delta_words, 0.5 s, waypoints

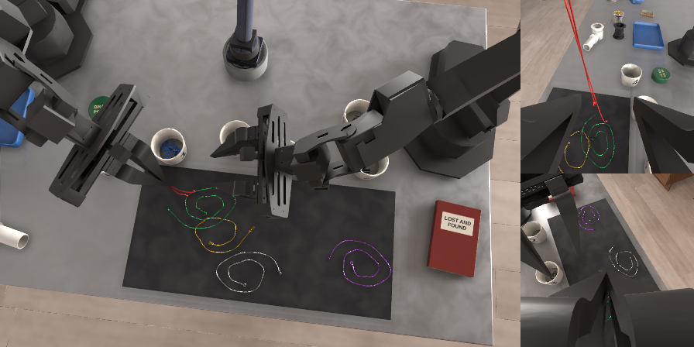R -136 503 117, 57 76 -31, -47 -1 -88, 0. L -65 564 146, -84 55 1, 1 0 100, 41. Camera 831, -1 97 24, 100 1 0

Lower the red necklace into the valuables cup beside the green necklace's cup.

R right 10 away 8 tipaway 0 L left 8 up 18 near 22 tipaway 1 ccw 2 tipleft 5 open 1
